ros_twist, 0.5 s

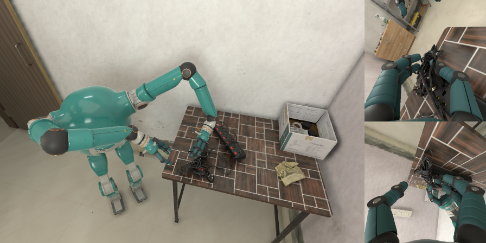R 413 247 150, 41 59 -70, -90 37 -22, 72, tips 0 -45 146, 12 44 147, -12 44 147. L 439 376 106, 37 -80 -48, -69 10 -71, 18, tips 0 18 145, 12 -17 147, -12 -17 147. Camera 977 -9 972, -63 37 -68, 51 86 0

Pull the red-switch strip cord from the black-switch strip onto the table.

right_twist: {linear: {x: 0.000, y: 0.000, z: 0.000}, angular: {x: 0.00, y: 0.00, z: 0.00}}
right_gripper: {position: 0.072}
right_thumb: {thumb_x: 0.000, thumb_y: 0.000, thumb_z: 0.000}
right_index: {index_x: 0.000, index_y: 0.000, index_z: 0.000}
right_middle: {middle_x: 0.000, middle_y: 0.000, middle_z: 0.000}
left_twist: {linear: {x: 0.000, y: 0.000, z: 0.000}, angular: {x: 0.00, y: 0.00, z: 0.00}}
left_gripper: {position: 0.000}
left_thumb: {thumb_x: 0.000, thumb_y: -0.013, thumb_z: 0.000}
left_index: {index_x: 0.000, index_y: 0.016, index_z: 0.000}
left_middle: {middle_x: 0.000, middle_y: 0.012, middle_z: -0.001}
